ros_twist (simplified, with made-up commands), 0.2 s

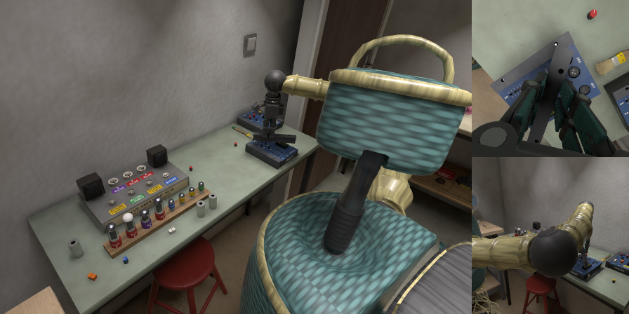R 668 -415 119, 1 0 -100, 77 -64 1, 23. Base. Camera -89 347 741, 64 -50 -59, -59 -81 5

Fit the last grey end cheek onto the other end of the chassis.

twist: {linear: {x: 0.050, y: -0.171, z: 0.010}, angular: {x: 0.00, y: -0.01, z: -1.31}}
gripper: {position: 0.014}
cmd_vel: {linear: {x: 0.000, y: 0.000}, angular: {z: 0.00}}
